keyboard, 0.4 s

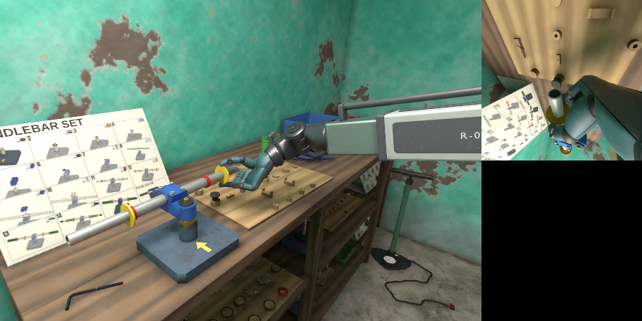R -41 319 717, -99 -3 -15, -3 100 -4, 25, tips 15 14 122, 15 76 123, 7 32 70, -8 28 64, -17 31 57. Base. Camera 433, 1 36 93, 100 -2 0

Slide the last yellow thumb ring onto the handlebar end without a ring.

> a27 s32 x15
